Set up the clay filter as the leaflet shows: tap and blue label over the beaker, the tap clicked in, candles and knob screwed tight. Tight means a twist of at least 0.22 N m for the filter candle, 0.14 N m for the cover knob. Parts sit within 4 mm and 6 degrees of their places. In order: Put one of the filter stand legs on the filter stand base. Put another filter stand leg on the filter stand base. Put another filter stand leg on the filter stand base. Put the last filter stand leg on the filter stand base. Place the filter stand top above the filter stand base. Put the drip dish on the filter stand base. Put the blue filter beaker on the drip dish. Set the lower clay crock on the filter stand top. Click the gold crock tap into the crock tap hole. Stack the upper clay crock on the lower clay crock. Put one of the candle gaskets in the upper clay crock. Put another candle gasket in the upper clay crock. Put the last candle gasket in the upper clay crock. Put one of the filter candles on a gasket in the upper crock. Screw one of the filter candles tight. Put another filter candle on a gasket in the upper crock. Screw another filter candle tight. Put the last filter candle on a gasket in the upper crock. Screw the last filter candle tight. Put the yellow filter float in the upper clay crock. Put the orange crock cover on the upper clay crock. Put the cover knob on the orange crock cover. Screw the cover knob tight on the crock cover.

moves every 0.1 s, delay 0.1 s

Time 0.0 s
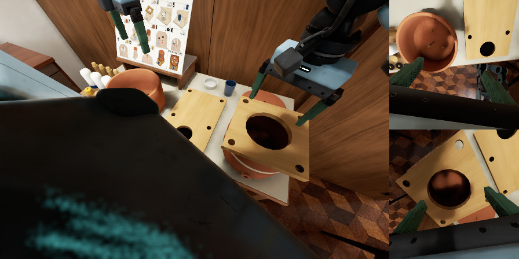C558 R552560301499600500429499571110e593518236 L459548354499600500571501429110e393506318 E545557

hold
R500496500 L500496500
R500488500e499499501 L500489500e499495501
R499479500501500499500e497495502 L499480499501500499500e498490502
R499476500e496488500 L499476499e498483501
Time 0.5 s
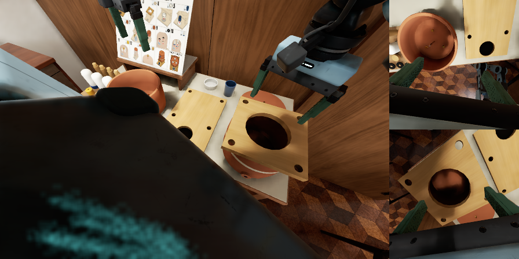C558 R553558301499600500429499571110e593520237 L460546355500600500571501429110e394508318 E545557

R500478499e496485499 L500478500e500479501
R501483500e496486499 L501483501e501480502
R500492501499500501500e496492499 L501491501499500501500e500485503
R500501501e498501501 L500499501
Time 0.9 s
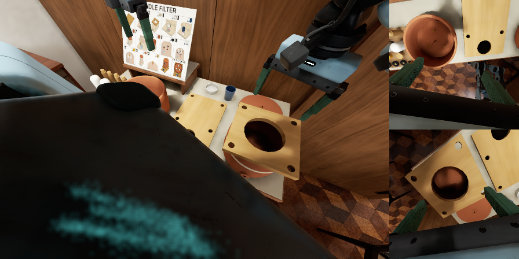C558 R556559304500600501429499571110e594524240 L463548358500600501571501429110e397510322 E545557

hold
hold
hold
hold
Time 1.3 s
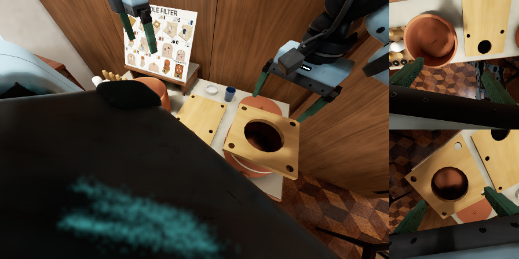C558 R556562305499600500429499571110e594526240 L463550359499600500571500429110e397510323 E545557

B500501503
B499506515
L500500500 B497514531
B496520547
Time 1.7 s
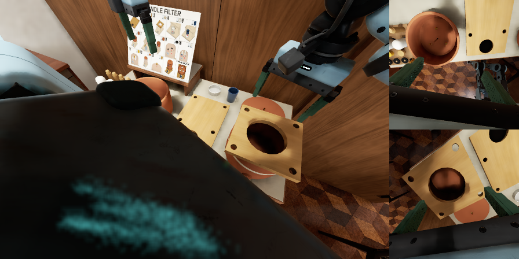C558 R556562305499600500429499571110e593526241 L463549359499600500571501429110e396510323 E545557

B495525558
B494528564
B493528564
B494525559
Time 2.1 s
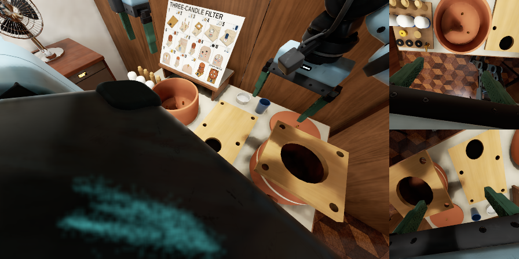C558 R556562305499600500429499571110e596526236 L464550358499600500571500429110e401510324 E545557

B495521549
B497515536
B499508520
B503503506
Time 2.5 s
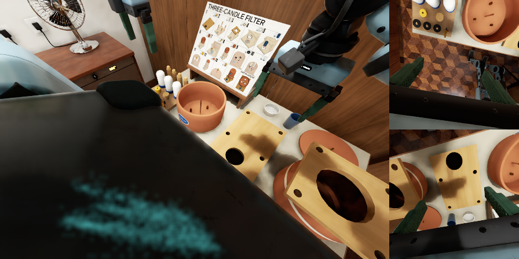C558 R557561305500600500429500571110e595526240 L464550359500600500571500429110e398510323 E545557

B513505499
B527511499
B540517500
B548522501
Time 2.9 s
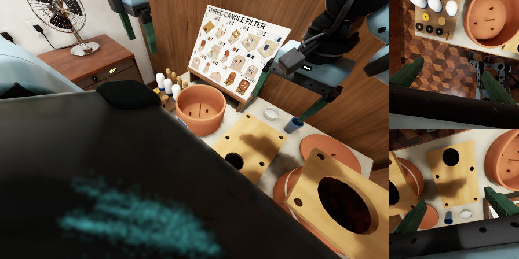C557 R557561305499600501429499571110e594526239 L464549359500600501571501429110e397510322 E545557

B551524501
B550523501
B545520500
B535515500
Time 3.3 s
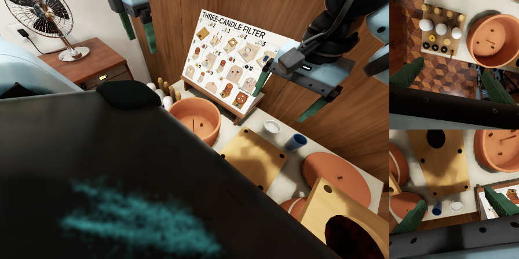C558 R556562305499600500429499571110e593526237 L464550358499600500571500429110e396510320 E545557

B522510500
B509504500
hold
hold
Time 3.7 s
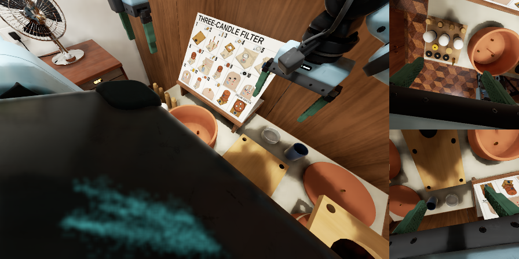C558 R556562305499600500429500571110e594526240 L464550358499600500571500429110e397510322 E545557

hold
hold
hold
hold
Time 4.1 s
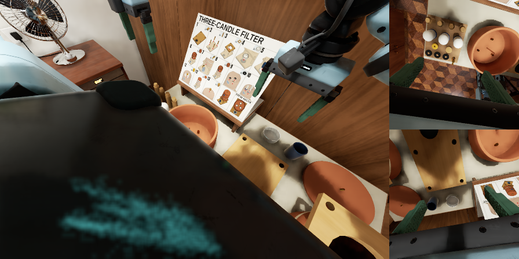C558 R556562305499600500429499571110e594526240 L464550358499600500571500429110e397510323 E545557

hold
hold
hold
E498500
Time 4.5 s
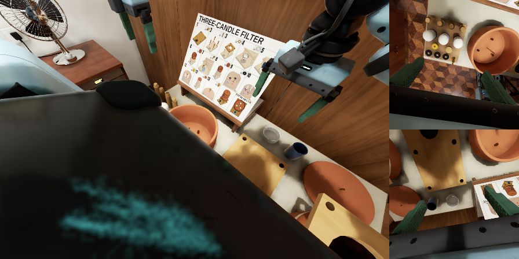C558 R556561305499600500429499571110e594526240 L464550358499600500571501429110e397510323 E545557

E482497
E453493
E419488
E392484
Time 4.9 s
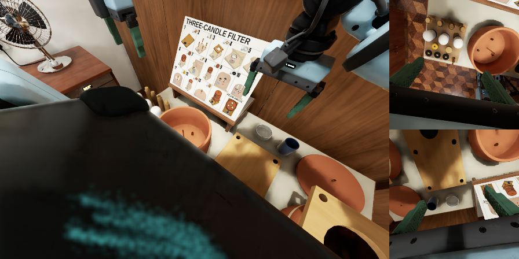C557 R548562310499600500422499562110e593526250 L449550353499600500578500438110e387510310 E538556

E379482
E383483
E404486
E438491
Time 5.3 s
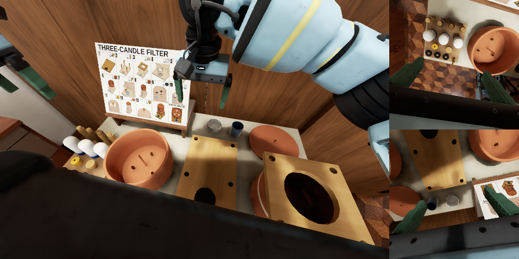C553 R503563320499600500401499516110e572528290 L397551310499600500599501484110e363512242 E509552

hold
hold
hold
hold
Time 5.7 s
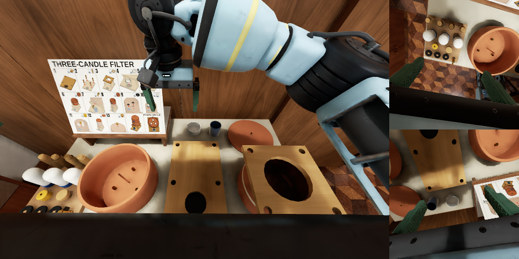C551 R489564319499600500400499501110e561528299 L385552292500600500600500499110e363512220 E500551

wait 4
L499501500
L497502499500499499500
L495504498500498499500
L494505498501497499500e498506495
L494507497501497499500e498506494
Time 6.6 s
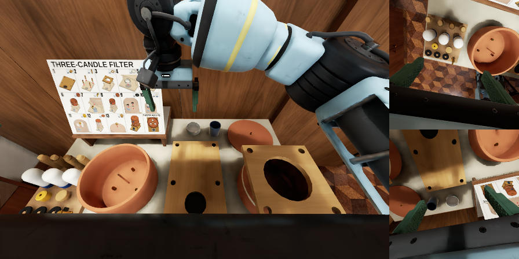C551 R489564319499600500400499501110e561528299 L384553291501600500600499501110e362514219 E500551

L494508497500497499500
L493510498500497498500
L493511498500497497500
L493512498500497497500e495518496
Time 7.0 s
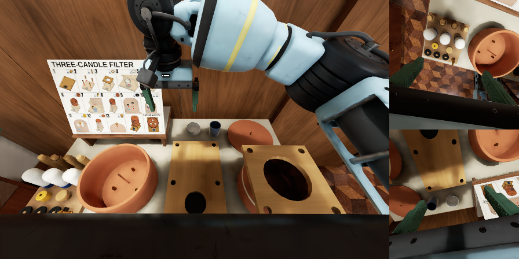C551 R489564319499600500400499501110e561528299 L381557290503600500600497506110e361518217 E500551

L495514499500497498500e495519498
L497516501500498498500e496518499
L498516502500498498500e496519500
L500516503500498497500e497518504
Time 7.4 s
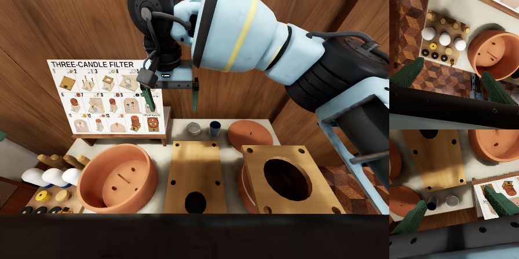C551 R489564319499600500400499501110e561528299 L379564290508600501599492510110e358528216 E500551

L502516504500499498500e497518504
L504517506500500498500e498517508
L505515508500501499500e498516510
L507515509499502499500e498515511
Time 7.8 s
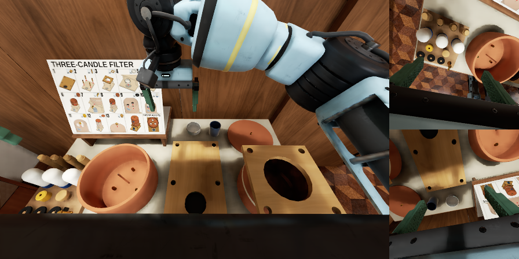C551 R489564319499600500400499501110e561528299 L380570292511599501599489511110e358533218 E500551

L508512510e499511513
L509512510500502500500e499510514
L510510511500503501500
L510507511500503502500
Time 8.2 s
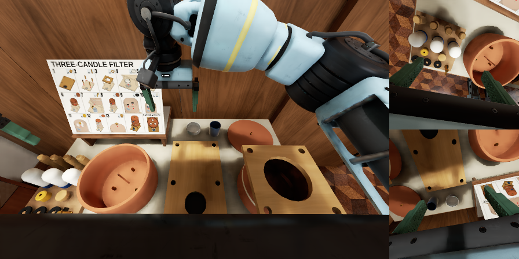C551 R489564318499600500400499501110e561528299 L383576296512599500599489509110e357539223 E500551

L509506510500503503500e501506515
Re500498500 L509505510500503503500e502500513
Re500499500 L508504510500502503500e502498513
L507502510500502503500e501499513
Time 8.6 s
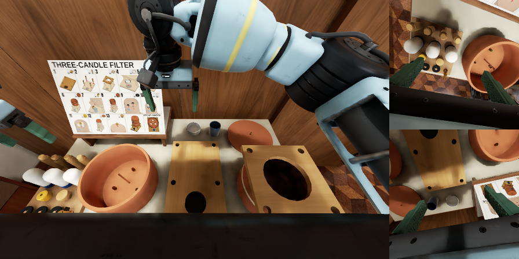C551 R489565319499600500400499501110e561529300 L388580302507600500600493504110e358543232 E500551

L506502508500503503500e501499511
L504500507501502503500e500499508
L504500506501502502500e501498507
L503499505500502502500e500497506
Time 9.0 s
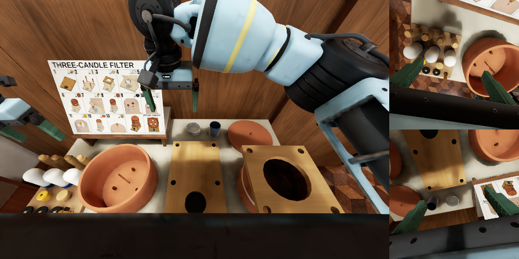C551 R489564319499600500400499501110e561529299 L390580305503600500600497501110e359541235 E500551

L502499504500501502500
L502500502
L501500501500500501500
hold
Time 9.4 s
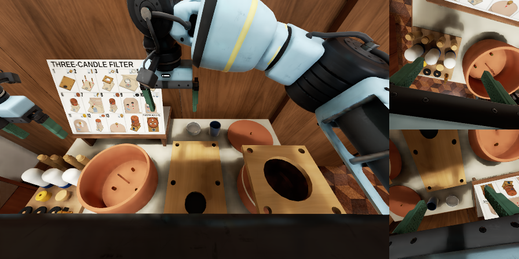C551 R489564319499600500400499501110e561529299 L391579306501600500600499499110e359540237 E500551

hold
R511504496500500500460e516492499 L500506500500496500460
R524507492500500500460e531492499 L500513500500492500460
R537510488500500500460 L501520500500488500460
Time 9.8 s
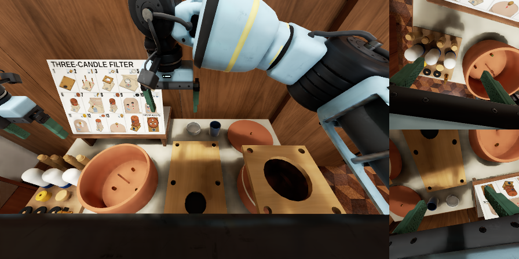C551 R491565318499600500400499501108e564527299 L391581306500600500600500501101e360540238 E500551

R545513485499500500471 L501526500500485500460
R548514484 L500528500500484499468
R549514483 L500528500500483499500
R549514483 L500528500500483500500
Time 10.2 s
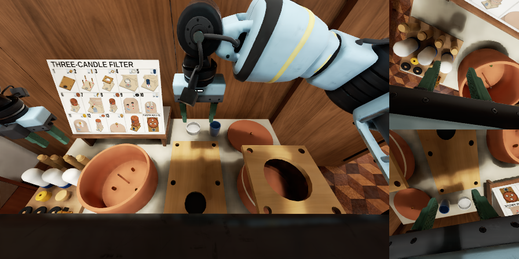C551 R509570312499600500400499501064e584530298 L391591306500600500597500523043e359542236 E500551

R549514483 L500528500500484500500
R550514483 L501528500500484500500
R550514483 L500526500501484500500
R550515483e548508470 L500521500501487500500
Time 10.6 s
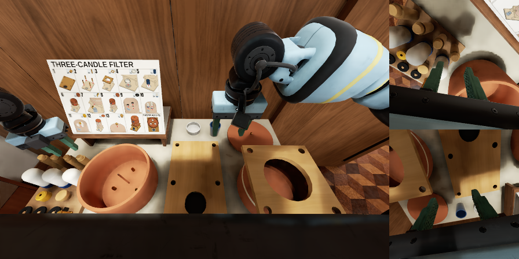C551 R531576304499600500400499501064e606536290 L391604306500600500588500547040e359544236 E500551

R550515483 L500516500500490500500
R549514483 L501509500
R549514484 L500503500500499500500
R549514484
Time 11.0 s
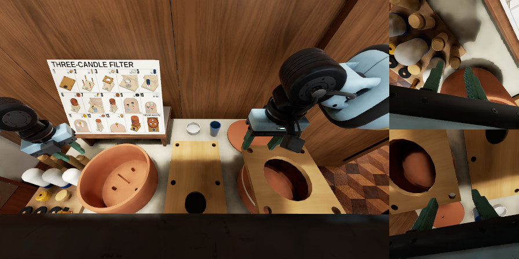C551 R553583297499600500400499501064e627540275 L391611306500600500580500560040e359546237 E500551

R549514483
R549514483
R549514483
R549514484500501499500
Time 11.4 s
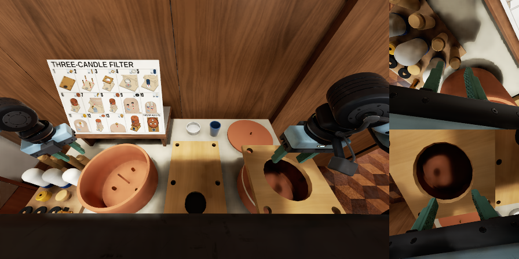C551 R575589289499600500400499501064e642543252 L391611306500600500580500560040e359546237 E500551

R547514484
R538511487
R528508490
R515504495
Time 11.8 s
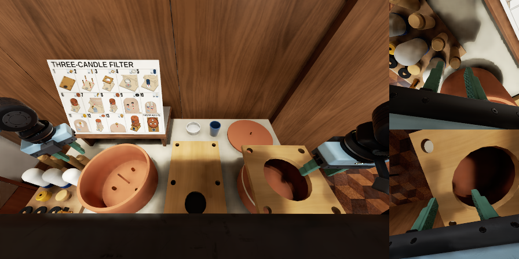C551 R596595282500600500400500502064e650542225 L391611306500600500580500559040e359546237 E500551

L500500500
R500500501
hold
L500501500
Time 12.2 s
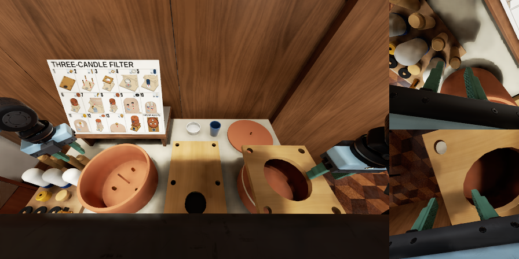C551 R598596281500600500400500502064e650542224 L391611306500600500580500559040e359546237 E500551

L500507501
L500515501
L501520501
L500522501
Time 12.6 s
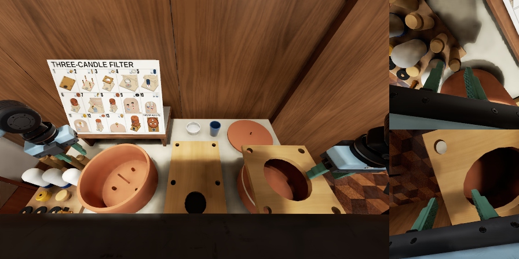C551 R598596281500600500400500502064e650542224 L391616307500600500580500559040e360547238 E500551

L500519501
L501513500
L500506500
hold
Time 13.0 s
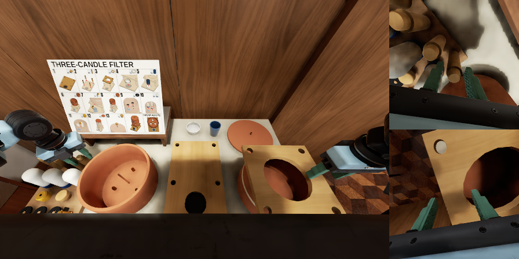C551 R598596281500600500400500502064e650542224 L391622307500600500580500559040e360548239 E500551

hold
L500500500500499500475
hold
L500500500500500500500
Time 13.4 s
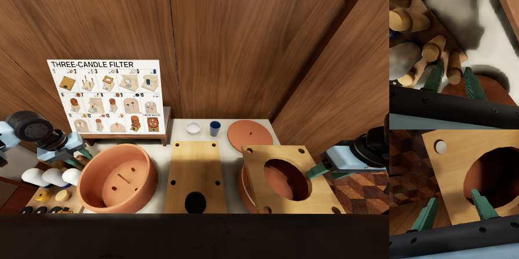C551 R598596281500600500400500502064e650542224 L391623307500600500580500560032e360548239 E500551

hold
L500499500
L500492500
L500483500
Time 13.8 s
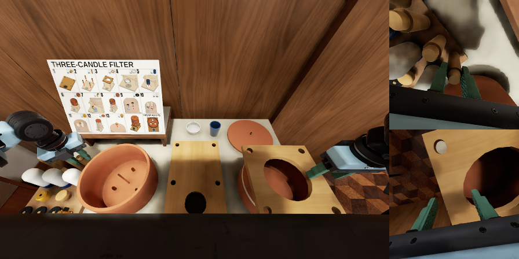C551 R598596281500600500400500502064e650542224 L391622307500600500580500560026e360548239 E500551

L502472500
L506464501e499490499
L512458503
L519455504
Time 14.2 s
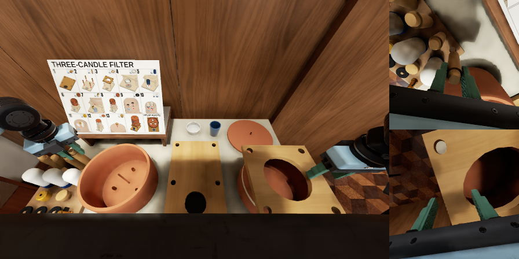C551 R598596281500600500400500502064e650542224 L393609307500600501580499560026e360546238 E500551

L525455505
L528457506
L533464506
L538473507e510491528
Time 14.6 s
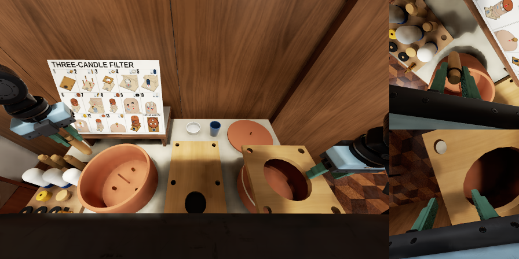C551 R598596281500600500400500502064e650542224 L406588310500600500580500560026e362542247 E500551

L544484509
L549493510500499500500
L552499511
L552500510
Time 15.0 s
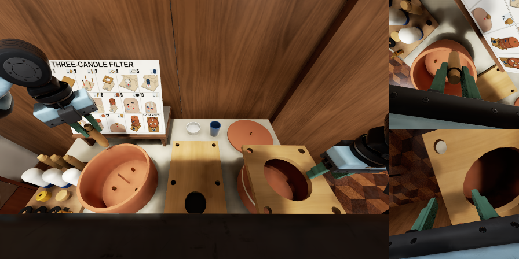C551 R598596281500600500400500502064e650542224 L425583313500600500579500561026e368540259 E500551

L552500510500500499500e529495538
L552501510e531495536
L552503511500499499500e534498535
L552506510e536501533
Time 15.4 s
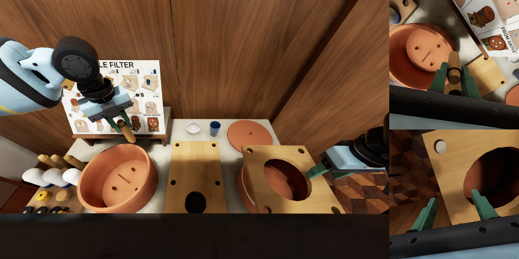C551 R598596281500600500400500502064e650542224 L448584318500600500579500561026e381539276 E500551

L551510510e539502531
L550514510
L549516510
L549517510
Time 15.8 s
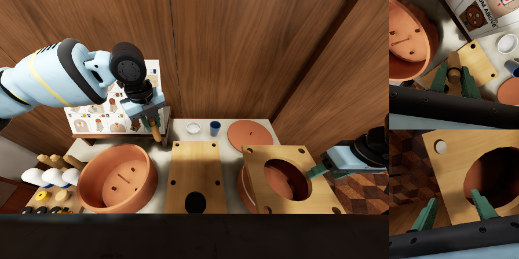C551 R598596281500600500400500502064e650542224 L470589322500600500579500561026e398539290 E500551

L549519510500499499500
L548520510e544508516
L548521509e545507513
L548520510501500500500
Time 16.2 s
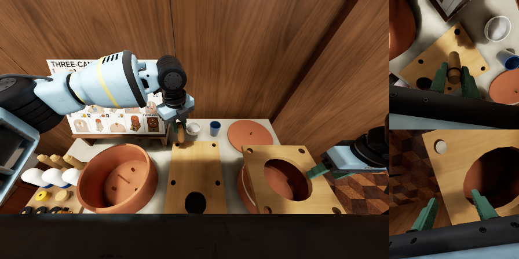C551 R598596281500600500400500502064e650542224 L492597327501600500578500562026e418543298 E500551

L548520510
L548521510501499499500
L547521510
L544520509
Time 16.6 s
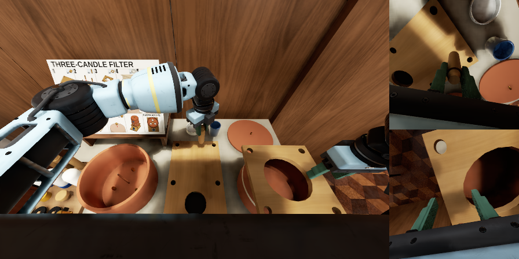C551 R598596281500600500400500502064e650542224 L514606331501600500578499563026e439548301 E500551

L535517508501500500500e541506495
L525514506
L512507503
L503503501
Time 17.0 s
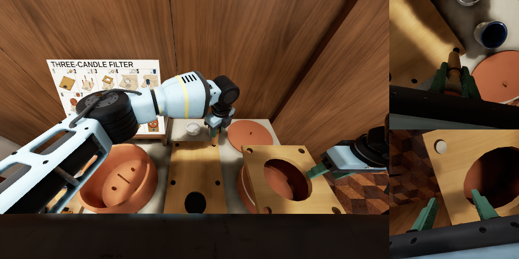C551 R598596281500600500400500502064e650542224 L528613334501600501578499563026e458552299 E500551

hold
hold
L500503501
L499507503
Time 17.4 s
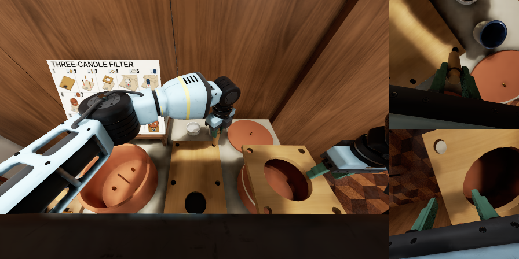C551 R598596281500600500400500502064e650542224 L528614334501600501578499563026e459552299 E500551

L499511504499500501500
L500513504
L500513502
L500511501
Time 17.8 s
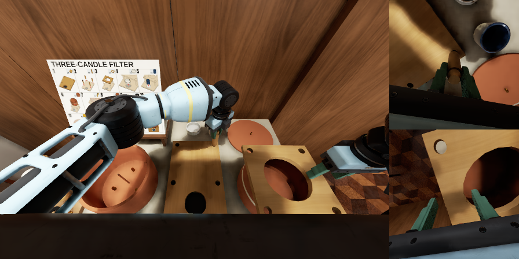C551 R598596281500600500400500502064e650542224 L528620335500600500578500563026e461556298 E500551

L500509500
L500506500
L500503500
hold
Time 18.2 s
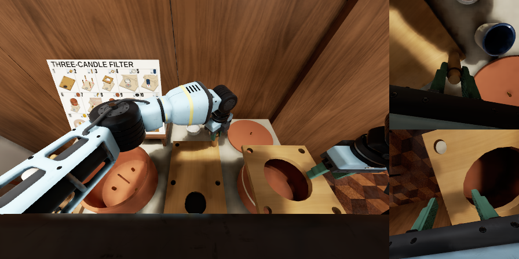C551 R598596281500600500400500502064e650542224 L528622336500600500578500563026e461557298 E500551

hold
L500502500500500500516
hold
hold
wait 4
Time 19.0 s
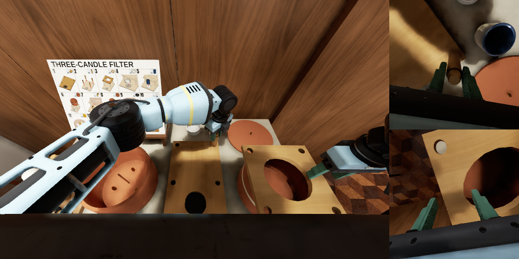C551 R598596281500600500400500502064e650542224 L528623335500600500578500563037e462557298 E500551

hold
L500494500
L500484500
L498474500
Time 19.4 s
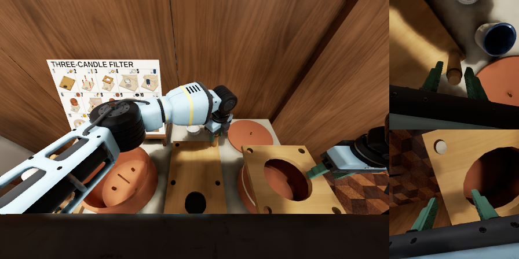C551 R598596281500600500400500502064e650542224 L528622335500600500578500563042e461557298 E500551

L495466499500502500500e491479505
L486467497500505500500
L473475495500510500500
L461486493500514500500
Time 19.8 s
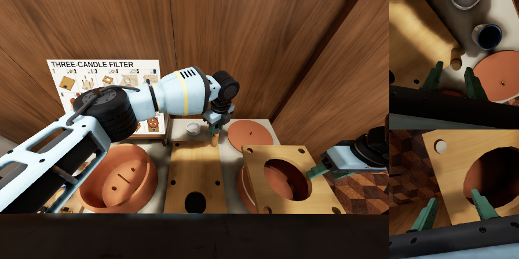C551 R598596281500600500400500502064e650542224 L525609335500600501580500560042e456549300 E500551

L453492491500517500500
L449496490499518501500e447496499
L448498490499518501500e448495495
L448498490500519500500e448497492
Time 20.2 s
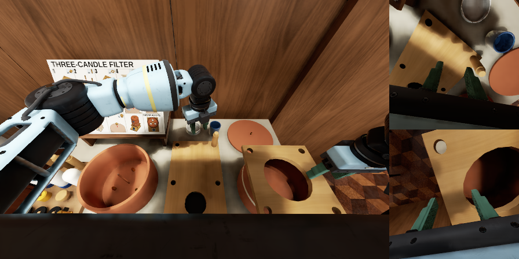C551 R598596281500600500400500502064e650542224 L505604331500600501592500539042e434547301 E500551

L448498490500519500500e449498488
L448498490499519501500e451498485
L448496490499519500500e453497482
L448498490500519500500e453498478
